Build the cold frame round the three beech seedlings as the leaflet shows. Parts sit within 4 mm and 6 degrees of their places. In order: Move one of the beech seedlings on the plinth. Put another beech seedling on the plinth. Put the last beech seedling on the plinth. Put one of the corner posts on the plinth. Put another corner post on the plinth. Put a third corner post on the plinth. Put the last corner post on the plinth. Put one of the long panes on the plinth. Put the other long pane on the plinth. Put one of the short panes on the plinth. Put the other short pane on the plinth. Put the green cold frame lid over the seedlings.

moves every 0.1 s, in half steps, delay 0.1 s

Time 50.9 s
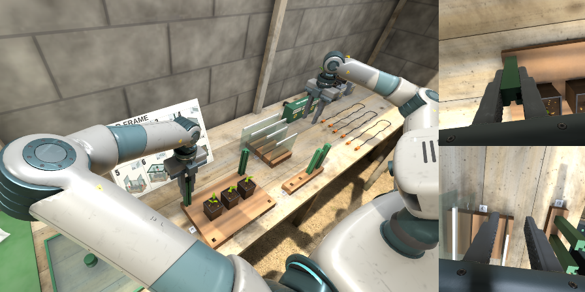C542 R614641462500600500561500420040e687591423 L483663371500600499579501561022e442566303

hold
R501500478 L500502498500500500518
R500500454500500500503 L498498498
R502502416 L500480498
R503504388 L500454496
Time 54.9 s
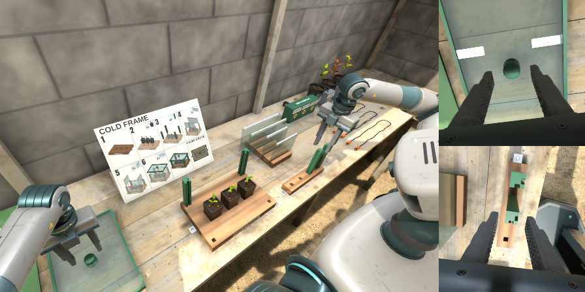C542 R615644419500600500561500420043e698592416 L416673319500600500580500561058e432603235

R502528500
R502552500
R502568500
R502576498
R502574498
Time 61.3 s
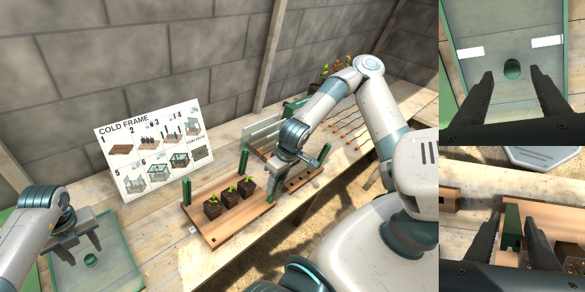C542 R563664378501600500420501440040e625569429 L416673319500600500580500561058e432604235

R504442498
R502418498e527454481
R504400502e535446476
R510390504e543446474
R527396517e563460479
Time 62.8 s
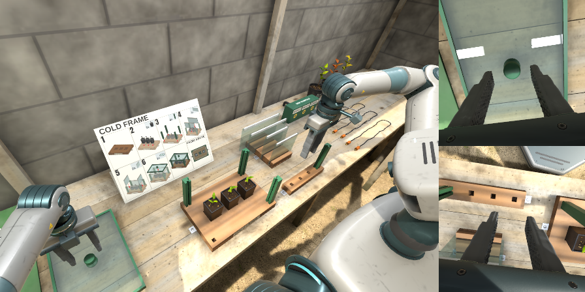C542 R593638402500600499420499440043e679573421 L416673319500600500580500561058e432604235

R610518585e608570459
R608518583
R602518579
R587514566
R568510551
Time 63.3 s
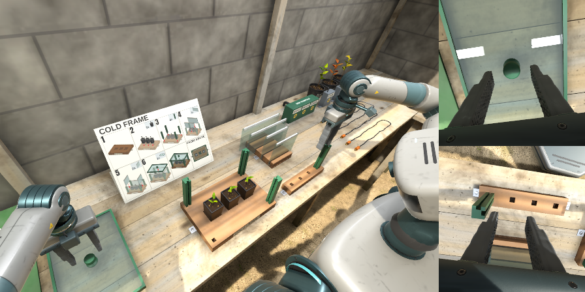C542 R618642421500600498420499440043e701588413 L416673319500600500580500561058e432604235

R543506532
hold
R508500506
R502498502502500500500
R502498500
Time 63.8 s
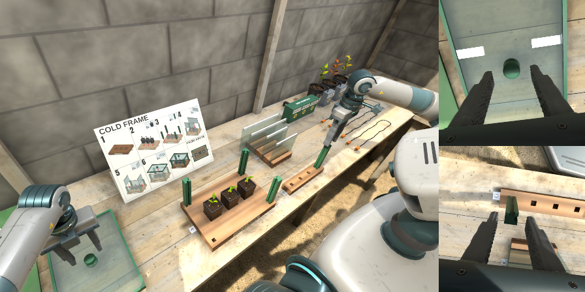C542 R627644428501600499420500440043e708594409 L416673319500600500580500561058e432603235

hold
R502500498
R502512498
R502528498502500500500
R502550496
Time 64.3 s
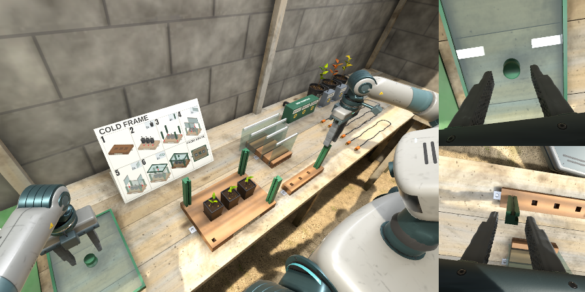C542 R627645429500600500420500440043e708594409 L416673319500600500580500561058e432603235

R502568496
R502576496
R502576498e506520498
R502562500e504510498
R502544498e500506500
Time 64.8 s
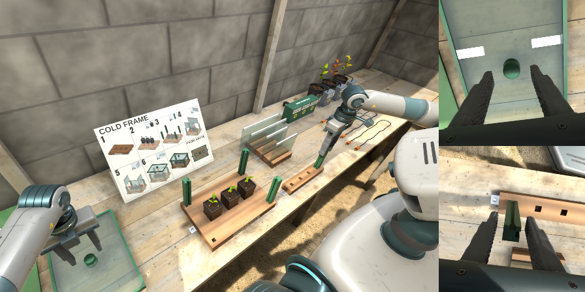C542 R627658428501600500420501440043e709599409 L416673319500600500580500561058e432604235

R502524498e502508500
Re498506502
hold
R500498498500500500460
R500498498500500500460
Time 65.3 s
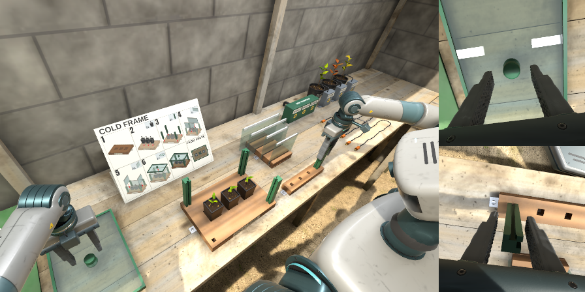C542 R627664428500600500420500440038e710600408 L416673319500600500580500561058e432604235

R500498498500500500477
hold
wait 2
R502478498
R500454498
R494418496500494500500
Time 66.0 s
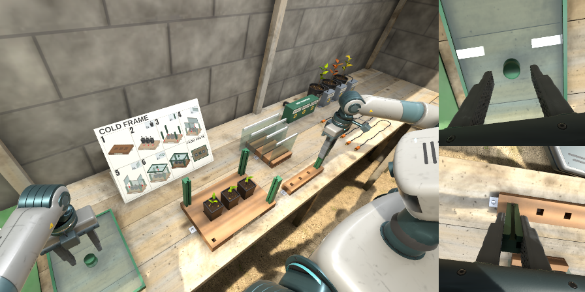C542 R627662428501600500420500440021e709600408 L416673319500600500580500561058e432604235

R486398491500488500500
R467406480500476500500
R447430470500464500500e453444528
R434456461500456500500
R430472459500452500500
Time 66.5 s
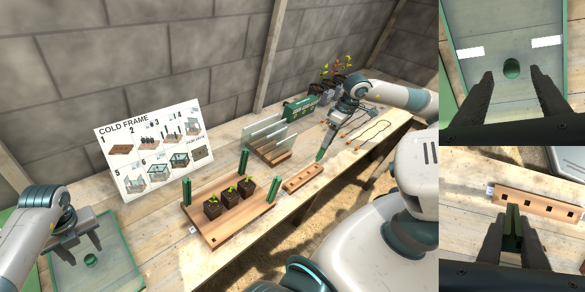C542 R621645425500600500430501429021e705593411 L416673319500600500580500561058e432604235

R430482457500450500500
R430486457500450500500
R430486457500450502500
R430486457498450500500
R430484459498450502500e427464529
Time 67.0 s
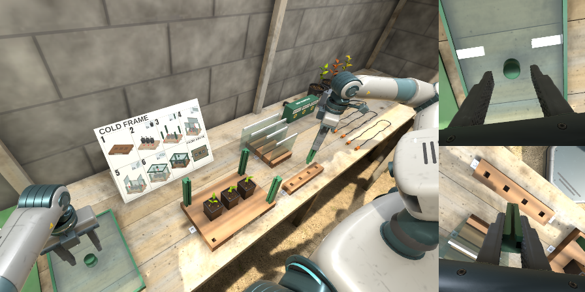C542 R606642416501600501460501408021e691583418 L416673319500600500580500561058e432603235

R430484459498450500500
R430484459500452502500
R430484459500452502500
R430486459500450500500
R430484459500450500500
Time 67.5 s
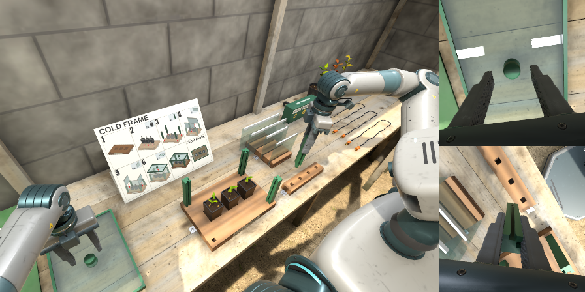C542 R590639408500600501495501400021e675576424 L416673319500600500580500561058e432603235

R430486457500450500500e413474518
R432486457500452502500e415476512
R434488457500452502500e415478510
R434488455500452502500e413484510
R434490453498450500500e412486508
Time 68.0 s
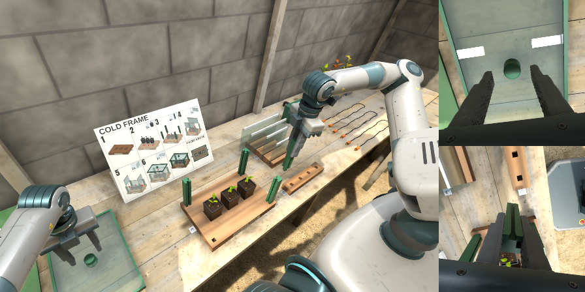C542 R575636399500600501530501405021e657571428 L416673319500600500580500561058e432604235

R436492453498450500500
R436492451500450500500
R438492451500450502500
R438494449500450502500
R440496447500450502500
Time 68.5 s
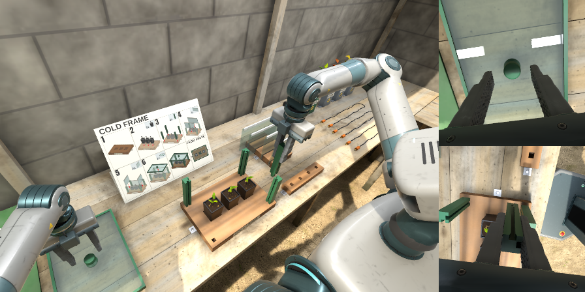C542 R561635390501600501562500422021e638568429 L416673319500600500580500561058e432604235

R441498445500452500500
R443498443500452500500e410498490
R443500443500452500500e413498486
R445500443500450502500e415502484
R445502441500450502500e415508484
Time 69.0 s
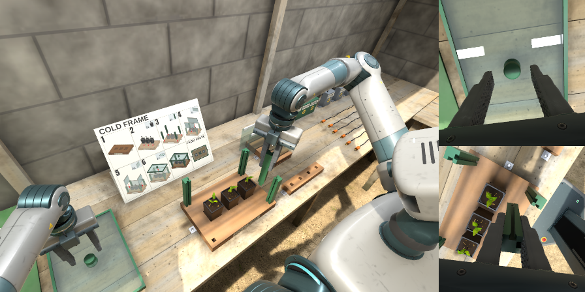C542 R548634378501600501586500448021e619567427 L416673319500600500580500561058e432603235

R447502441500450500500e413510482
R445504439498450500500e413512478
R447504439500450500500
R445504439500452502500
R447504439500452502500
